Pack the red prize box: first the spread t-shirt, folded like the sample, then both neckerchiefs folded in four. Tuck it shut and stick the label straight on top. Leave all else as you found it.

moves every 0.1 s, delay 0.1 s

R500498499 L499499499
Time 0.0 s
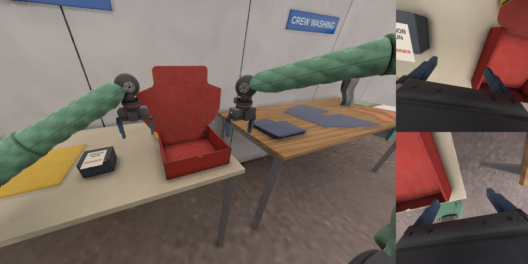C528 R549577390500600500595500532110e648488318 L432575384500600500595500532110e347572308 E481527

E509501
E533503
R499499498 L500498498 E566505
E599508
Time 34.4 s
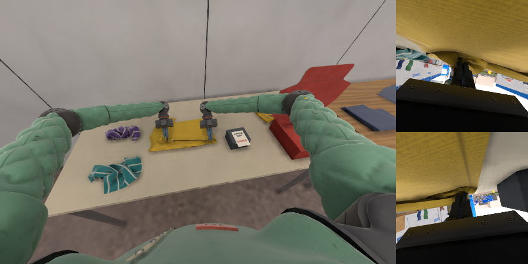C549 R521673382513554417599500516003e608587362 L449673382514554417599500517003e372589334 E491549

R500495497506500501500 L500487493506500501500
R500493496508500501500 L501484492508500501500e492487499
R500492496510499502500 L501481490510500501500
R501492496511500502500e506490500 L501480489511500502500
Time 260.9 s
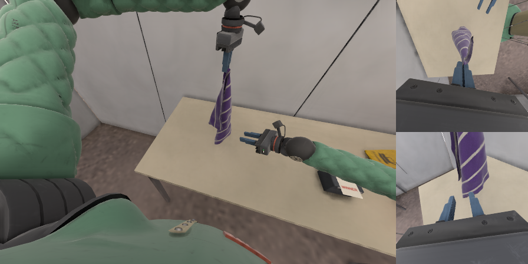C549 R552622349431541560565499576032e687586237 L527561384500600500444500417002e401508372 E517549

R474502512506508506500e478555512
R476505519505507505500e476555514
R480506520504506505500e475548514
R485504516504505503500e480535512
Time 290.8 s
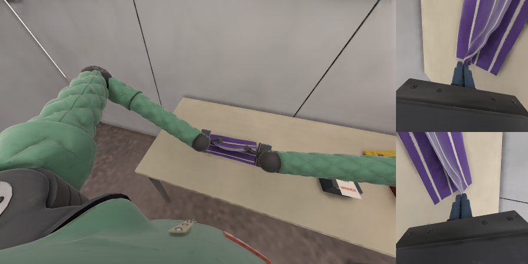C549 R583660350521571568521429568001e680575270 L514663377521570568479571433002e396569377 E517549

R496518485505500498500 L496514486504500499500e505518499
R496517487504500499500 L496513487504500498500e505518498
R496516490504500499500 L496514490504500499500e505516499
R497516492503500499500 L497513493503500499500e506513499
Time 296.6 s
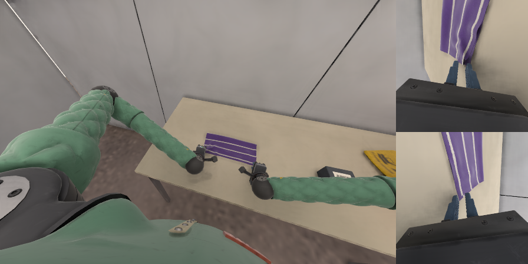C549 R578673337524561576518421558016e677589268 L508674363523561576482579441018e394587373 E517549

R496489492497498501500 L496489485497499501500
R498492502496496501500 L500491491496497501500
R499491509493494501500 L502490492494495501500
R499488512491492502500 L502488489491493501500
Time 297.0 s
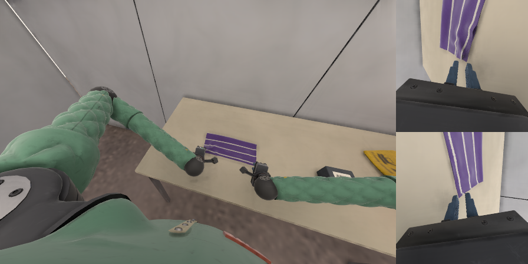C549 R577669335520565573516424563016e679586267 L507669357520566573483575437018e393588373 E517549

R498485513489491503500 L502485487489491501500
R498484513489490503500 L502485486489491501500
R498489508493493502500 L501490490493495500500
L500496496
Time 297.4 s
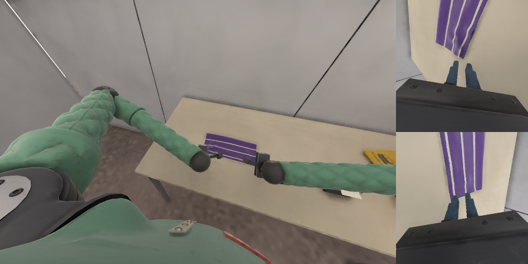C549 R577664340509575565510434575016e681574267 L508664352512576564490566425018e395588373 E517549

hold
R499498500
R499497501499499500527 L499498499500499500526
R498493507495495501500e499482507 L501492494495495500500e506496503
R497488514491490502500 L504487489490491500500
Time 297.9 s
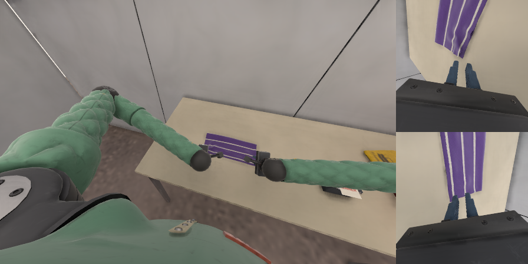C549 R577663341506577563509437577018e682572267 L508663351511577563491564423018e396588373 E517549

R495488520489487501500 L508488491490489499500
R493492523490486500500 L511492495491487498500
R492494524492485500500 L512494499492486497500
R493494523492485499500 L512496499493487496500
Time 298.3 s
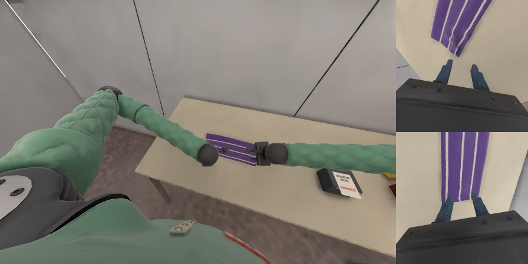C549 R575660348496585553497447585043e680559273 L511659348504584554503554416044e400589375 E517549

R492494523492485499500 L513495499493487496500
R492494523492485499500e485476527 L513495499493486496500
R492494525491484499500e485486525 L513495498493486496500
R493494524491485499500e483486527 L513495499493486496500e511508501
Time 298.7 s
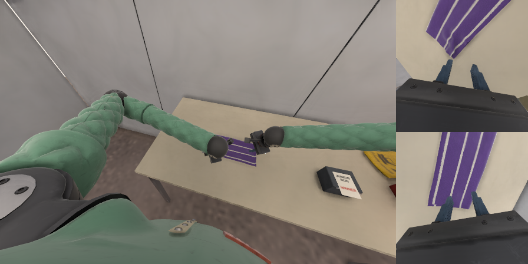C549 R572658359486591540477458588043e675548282 L517658348498590544524543413044e405594374 E517549

R493495522492485499500e481482528 L513495499493486497500
R493493523492485499500 L514493499493486496500
R493497520492485499500 L513497499493487496500
R491496519493484498500 L514497501494486495500
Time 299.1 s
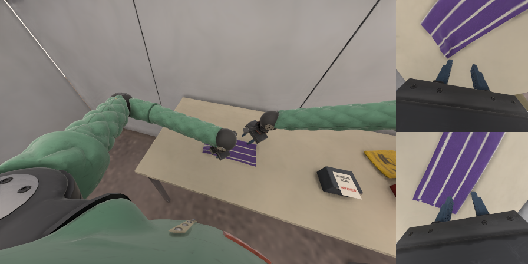C549 R569656371480595522454471584043e668540292 L524656347494595531547530417044e410598374 E517549

R489499513495484497500 L515500503495485495500
R488501509496484496500e477502527 L515503505496484495500
R488503507496484495500 L515503506497484495500
R488503507496484495500 L514503506497484494500
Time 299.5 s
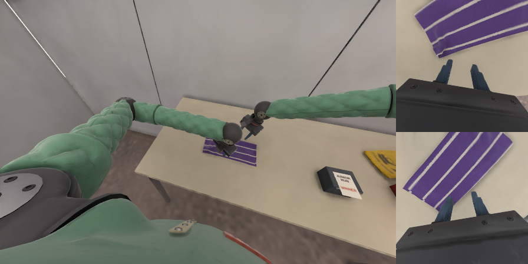C549 R565656377480598508434480572043e660538302 L531656349495597522567520428044e414603373 E517549

R488503507496484495500 L515503506497484494500e507511496
R488503506496484495500 L516504506497484495500
R488503507496484495500 L516503506497484495500
R489504507496484495500 L515503506497485494500
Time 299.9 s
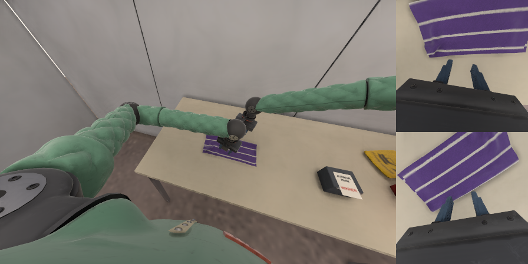C549 R561658381486599498417490554043e652539311 L538658352498599516583511446044e417608371 E517549

R490502507497486496500e478506520 L513503505498486495500
R491502505497488496500 L512502505498488496500
R493501504498491497500 L510502503498491496500
R495500502499494498500 L506501502499494497500
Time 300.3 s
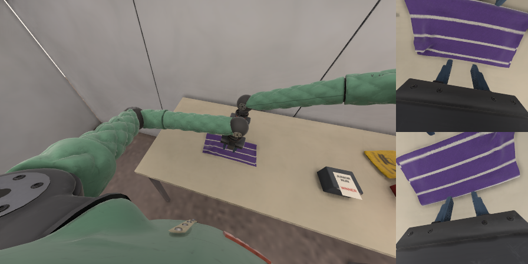C549 R557660384493599491407497537043e643540319 L544660354502599513593503463044e420614369 E517549

R498499501 L503499500500496499500
R500499499500499499500
hold
hold
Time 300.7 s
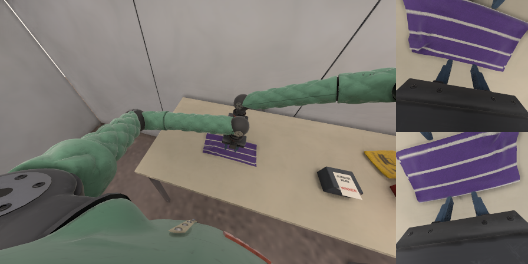C549 R555661385497599489405500530043e640540321 L546660355504599511596500471044e421616368 E517549

R499503499 L500503500
R499508499 L500508500
R500514498 L500514499
R500519498e495517505 L500519499
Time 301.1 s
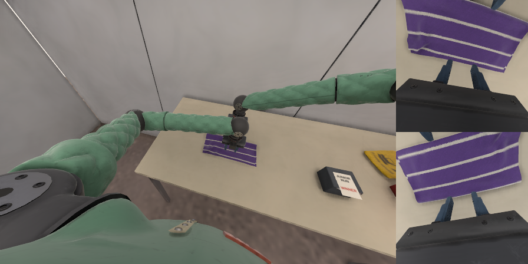C549 R555662385497599489405500530043e640542321 L546662356504599511596500471044e420617368 E517549

R499521498e492517507 L500521499
R499521498e492519507 L500521500
R500521498e493520506 L500521500
R500521498e494520505 L500521499e500507496
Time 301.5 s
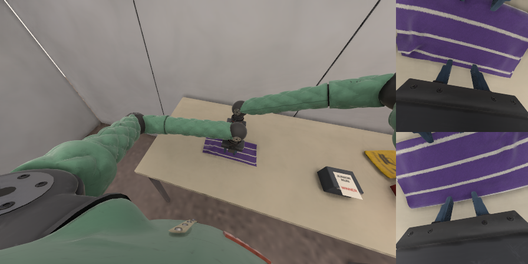C549 R555671384497599489405500530043e638546323 L546671356503599511596500471044e420620365 E517549

R500516498e495518504 L500516498e501504497
R500509499e497513502 L500509499
R500504499e496510503 L500505499
R500500499
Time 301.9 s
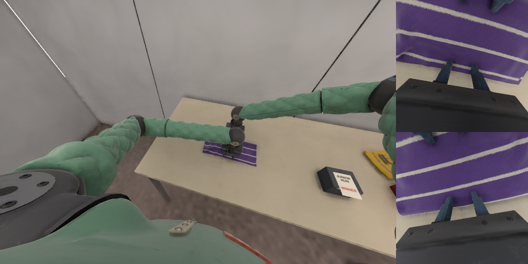C549 R555679384497599489405500530043e637552324 L546679355503599511596500471044e420623364 E517549

hold
hold
R500500499500500500497 L500500499500500500497
L500500499500500500508
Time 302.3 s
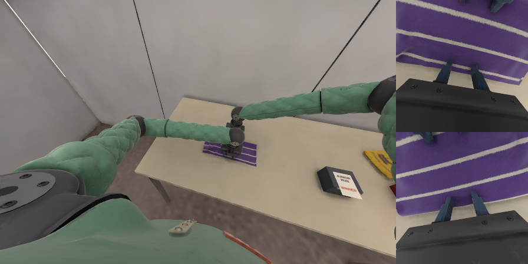C549 R555679384497599489405500530043e637551324 L546679356503599511596500471044e420623364 E517549

hold
R500500499499500500497 L500500499500500500497
hold
R500500499500500500497
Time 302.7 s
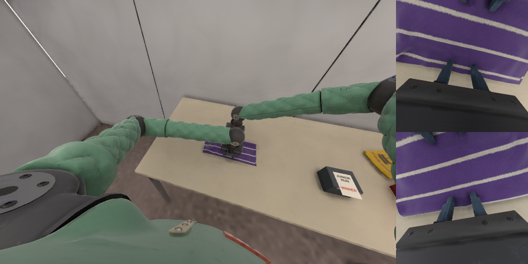C549 R555679384497599489405500530038e637552324 L546679356503599511596500471042e420623364 E517549

L499500499501500500497
R500500498500500500497
L500500499500500500497
R499500499500500500497
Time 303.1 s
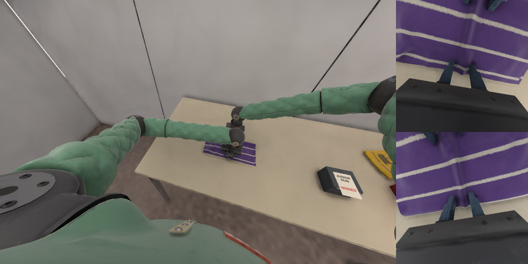C549 R555679384496599488405500530032e637552324 L546679356503599512596500471032e420622364 E517549

L500500499500500500497
R500500499500500500497
L499500499500500500497
R500500498500500500497
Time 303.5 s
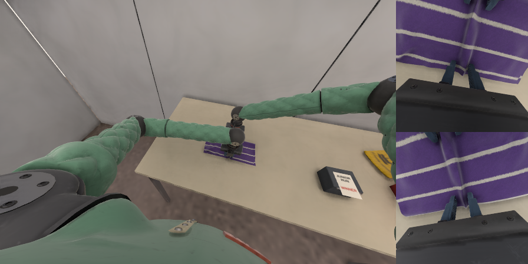C549 R555679384496599489405500530026e637552324 L547679356503599511596500471029e420623364 E517549

L500500499500500500497
R500500499500500500497
L500500499500500500497
R500500499500500500497
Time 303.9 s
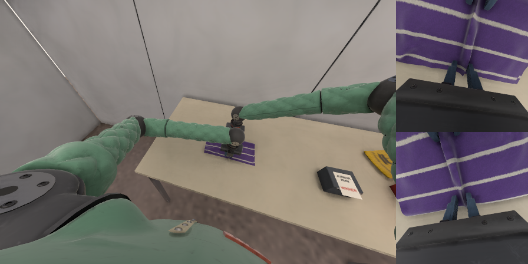C549 R555679384496599489405500530020e637552324 L546679356503599511596500471024e420623364 E517549

L500500499500500500497
R499500498500500500497
L499500499500500500497
R500500499500500500497
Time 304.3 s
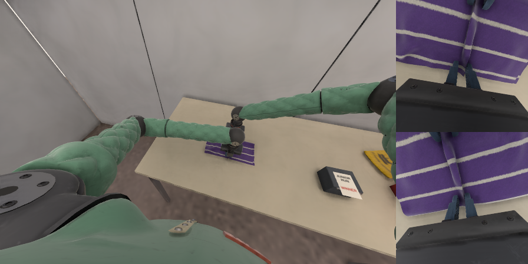C549 R555679384496599489405500530015e637552324 L546679356503599511596500471015e420623364 E517549

L500500499501500500497
R500500499500500500497
L500500499500500500497
R500500499500500500497
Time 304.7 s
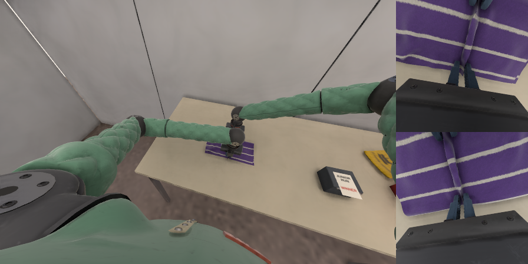C549 R555679384496599489404500530009e637552324 L546679356503599512596500471013e420623364 E517549

L499501499
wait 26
R500500499500500500497 L500501499500500500497
L500501499500500500504
hold
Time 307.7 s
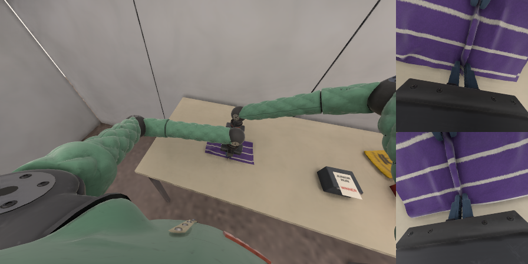C549 R555679384496599489404500530004e637552324 L546679356504599511596500471011e420623364 E517549

R500500498500500499504 L499500499500500500504
hold
R500500499500500500500 L499500498500500500504
hold
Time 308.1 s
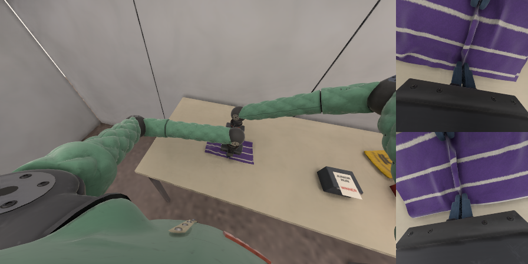C549 R555679384497599489404500530003e637552324 L547679356504599511596500471004e420623364 E517549

hold
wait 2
R500496499 L499496499
R500491499 L499491499
R499484499 L500484499
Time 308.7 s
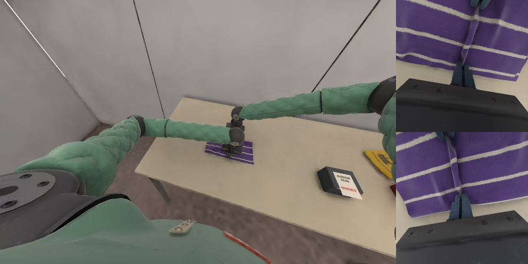C549 R555679384497599488404500529003e638551324 L546679356504599511596500471003e420622364 E517549

R499478499e500492500 L500479499e503497502
R500473499e500488499 L500474498e503489507
R500471499e502489498 L499471498
R500470499e503489497 L500470499
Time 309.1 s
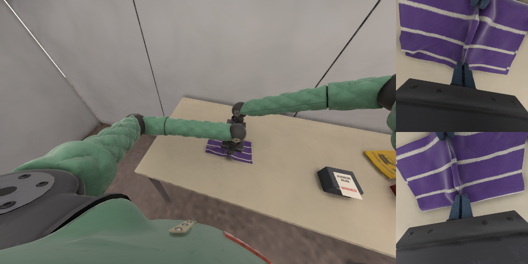C549 R555670384497599489404500529003e639546322 L546670356504599511596500471003e420619366 E517549

R500470499e501488498 L500470499
R500470499 L500471499
R500471499 L500471499
R499470500 L500470499
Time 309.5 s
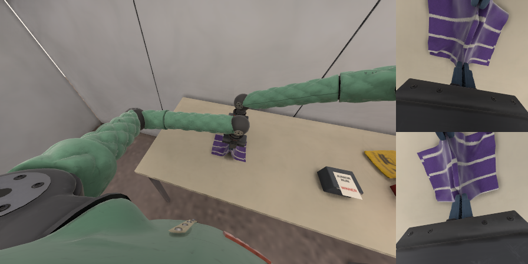C549 R555658384497599489404500530003e641538320 L546658356504599511596500471003e421614369 E517549

R500472499e499490499 L499471499
R500471499e500488498 L499471499
R500471498500501500500e500490498 L500471499500501500500
R502475496500505500500 L499476499500505501500
